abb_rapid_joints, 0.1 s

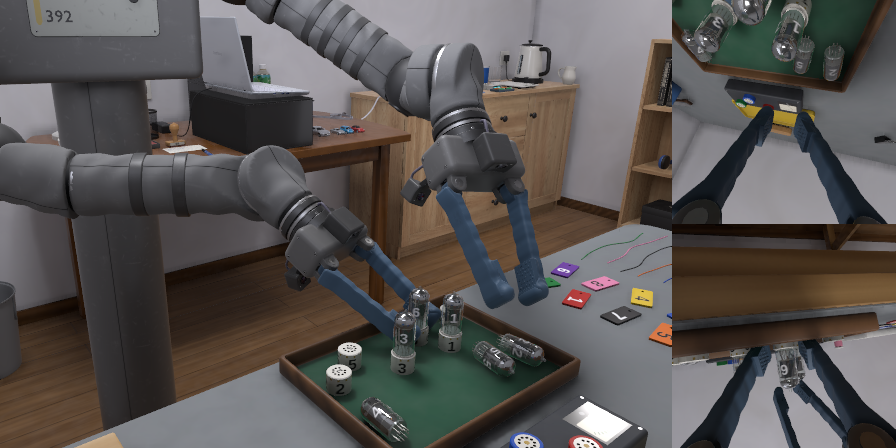R joints 43 -9 -76 68 6 -57 76, 606 257 26, 75 43 -50, -50 87 1, 34. L joints 40 44 -41 94 58 -69 56, 703 303 103, 69 -11 -71, 2 99 -13, 26. Camera 1081 -72 346, -85 41 -34, 43 90 1
T_ROB_R: MoveAbsJ [43.4,-8.6,-75.9,67.9,6.0,-56.8,76.3], vmax, fine, tool0;
T_ROB_R: g_MoveTo 33.8;
T_ROB_L: MoveAbsJ [40.1,44.2,-41.0,94.1,57.6,-69.5,56.2], vmax, fine, tool0;
T_ROB_L: g_MoveTo 26.2;

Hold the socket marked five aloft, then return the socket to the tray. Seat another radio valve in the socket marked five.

T_ROB_R: MoveAbsJ [42.3,-6.3,-74.8,74.8,8.0,-61.9,75.7], vmax, fine, tool0;
T_ROB_L: MoveAbsJ [39.8,43.6,-41.3,93.7,55.9,-70.0,57.2], vmax, fine, tool0;
T_ROB_L: g_MoveTo 29.2;
